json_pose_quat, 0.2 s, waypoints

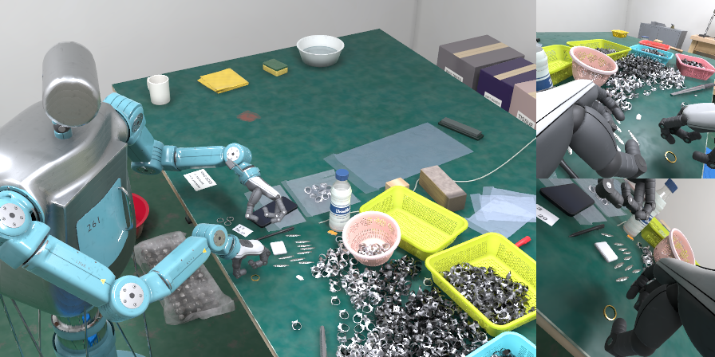R 444 198 33, 6 8 -99, 63 77 10, 20, tips 16 22 106, 17 71 108, 6 43 75. L 435 317 104, 13 -75 -65, -98 -18 0, 21, tips 17 -22 107, 17 -71 108, 6 -44 74. Camera 980 -1091 1311, -29 77 -57, 94 34 -1
{"right": {"position": [0.444, 0.198, 0.033], "rotation": [0.017, 0.339, 0.939, 0.048], "gripper": 0.020, "thumb": [0.016, 0.022, 0.106], "index": [0.017, 0.071, 0.108], "middle": [0.006, 0.043, 0.075]}, "left": {"position": [0.435, 0.317, 0.104], "rotation": [0.271, 0.696, -0.581, 0.322], "gripper": 0.021, "thumb": [0.017, -0.022, 0.107], "index": [0.017, -0.071, 0.108], "middle": [0.006, -0.044, 0.074]}}

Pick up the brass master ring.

{"right": {"position": [0.450, 0.207, 0.000], "rotation": [0.001, 0.339, 0.941, 0.001]}, "left": {"position": [0.435, 0.316, 0.103], "index": [0.016, -0.072, 0.107], "middle": [0.006, -0.044, 0.075]}}
